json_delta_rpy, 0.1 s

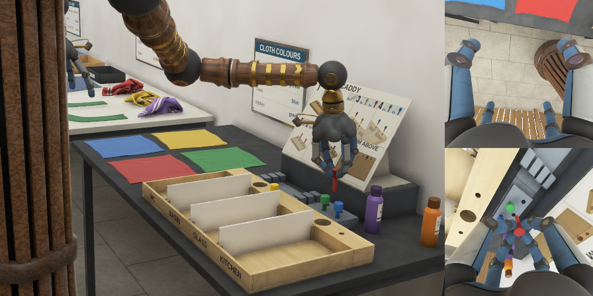R 661 -495 974, 14 -7 -99, 79 -59 16, 20, tips 0 -19 178, 20 0 178, 1 20 178, -19 0 178. L 465 426 1109, 0 0 -100, 42 -91 0, 195, tips 0 110 179, 110 0 179, 0 -110 179, -110 0 179. Base. Camera -902 -1104 1521, 81 52 -29, 55 -84 3

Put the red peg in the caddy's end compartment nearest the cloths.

{"right": {"position": {"x": 1.7, "y": 13.7, "z": 0.1}, "grip": 0.03}}
